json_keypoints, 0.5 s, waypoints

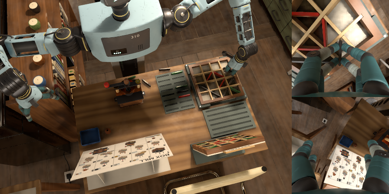R 285 -393 353, 0 0 -100, -50 87 0, 112, tips 19 -66 131, 19 66 131, -19 66 131, -19 -66 131. L 191 539 47, -5 -7 -100, -72 69 -1, 0, tips 19 8 130, 19 -8 131, -19 -9 130, -19 7 130. Base. Camera 686 -37 1232, -35 6 -93, 23 97 -2
{"right": {"points": [285.0, -393.2, 473.4, 317.8, -450.4, 353.4, 252.3, -336.1, 353.4], "thumb": [18.6, -65.9, 131.1], "index": [18.6, 65.7, 131.2], "middle": [-18.6, 65.7, 131.2], "ring": [-18.6, -65.7, 131.2]}, "left": {"points": [196.6, 547.4, 166.5, 183.7, 545.9, 46.8, 198.0, 532.1, 47.1], "thumb": [18.6, 7.9, 129.6], "index": [18.6, -7.9, 130.7], "middle": [-18.6, -8.9, 130.3], "ring": [-18.6, 7.0, 130.1]}, "base": [0.0, 0.0, 0.000]}

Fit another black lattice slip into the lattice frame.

{"right": {"points": [285.5, -393.7, 473.2, 318.2, -450.8, 353.2, 252.7, -336.5, 353.2]}, "left": {"points": [194.3, 546.6, 159.9, 185.6, 548.0, 39.8, 200.0, 534.1, 40.3], "thumb": [18.6, -18.1, 112.6], "index": [18.6, 33.0, 93.7], "middle": [-18.6, 31.0, 95.3], "ring": [-18.6, -31.9, 95.9]}, "base": [0.3, -0.2, 0.000]}
